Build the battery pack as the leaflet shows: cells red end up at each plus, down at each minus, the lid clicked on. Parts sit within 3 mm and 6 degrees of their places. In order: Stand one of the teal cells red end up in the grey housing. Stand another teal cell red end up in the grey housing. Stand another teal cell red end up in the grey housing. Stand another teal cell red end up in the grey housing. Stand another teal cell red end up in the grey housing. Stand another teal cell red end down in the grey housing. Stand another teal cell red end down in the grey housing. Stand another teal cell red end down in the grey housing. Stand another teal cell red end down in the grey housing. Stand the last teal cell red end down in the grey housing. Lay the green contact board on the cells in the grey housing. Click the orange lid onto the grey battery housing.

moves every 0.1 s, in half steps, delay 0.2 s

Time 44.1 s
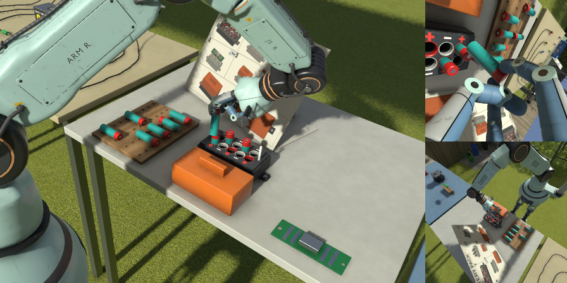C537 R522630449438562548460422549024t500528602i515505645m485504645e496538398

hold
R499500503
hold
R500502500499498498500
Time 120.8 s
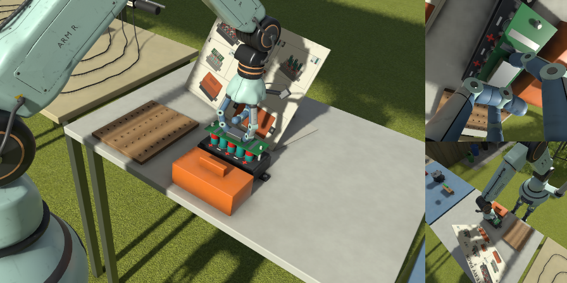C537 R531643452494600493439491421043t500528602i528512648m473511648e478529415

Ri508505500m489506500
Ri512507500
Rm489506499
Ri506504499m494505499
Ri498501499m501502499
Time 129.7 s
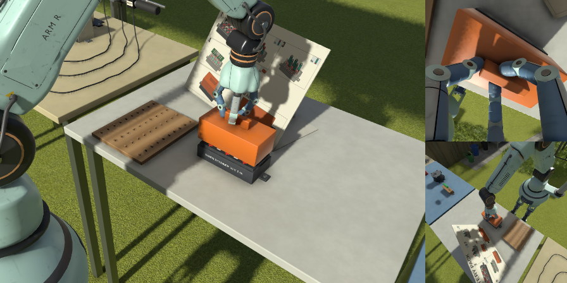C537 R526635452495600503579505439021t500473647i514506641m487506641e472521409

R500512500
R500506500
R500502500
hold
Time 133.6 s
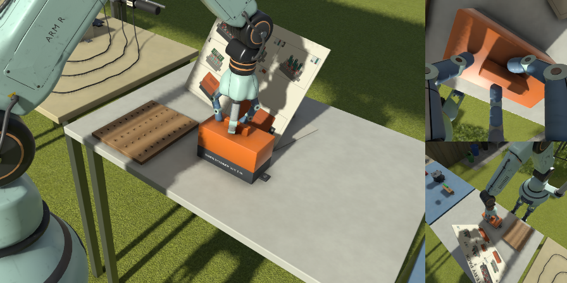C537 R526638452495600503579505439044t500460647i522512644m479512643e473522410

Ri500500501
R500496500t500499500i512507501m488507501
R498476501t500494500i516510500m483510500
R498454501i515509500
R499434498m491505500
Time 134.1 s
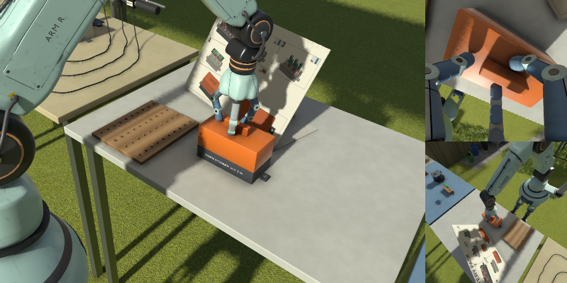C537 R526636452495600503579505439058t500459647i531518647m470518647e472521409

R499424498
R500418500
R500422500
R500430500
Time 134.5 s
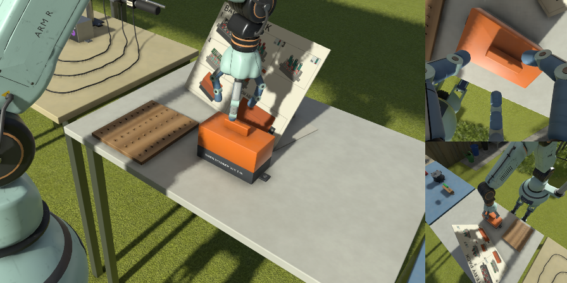C537 R526622452496600503579505439074t500455647i539523646m461523647e468517406

R500444500
R500468500
hold
hold
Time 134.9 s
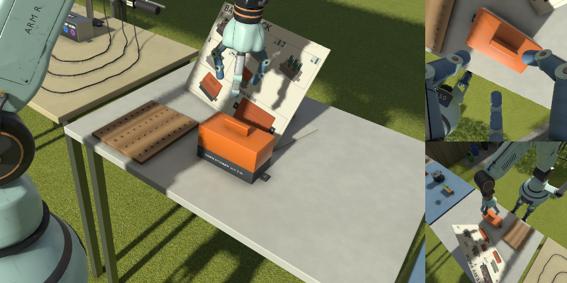C537 R526608452496600503579505439075t500455647i539523646m461523647e463513402

hold
hold
hold
hold
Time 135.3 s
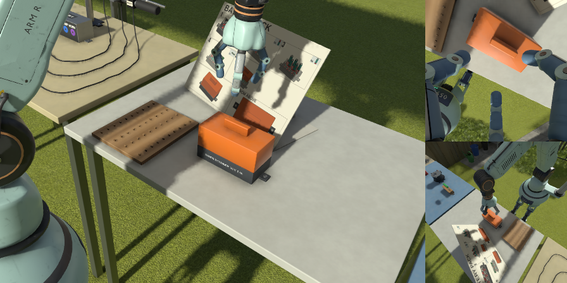C537 R526608452496600503579505439075t500455647i539523646m461523647e463513402

hold
hold
hold
hold
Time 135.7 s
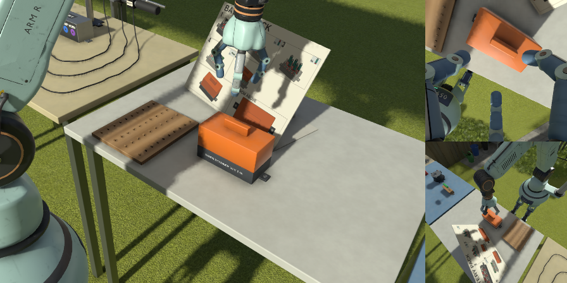C537 R526608452496600503579505439075t500455647i539523646m461523647e463513402

hold
hold
hold
hold
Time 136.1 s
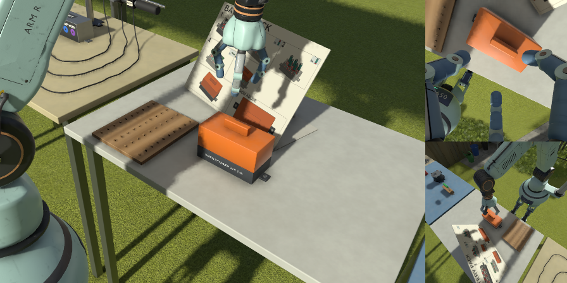C537 R526608452496600503579505439075t500455647i539523646m461523647e463513402

done
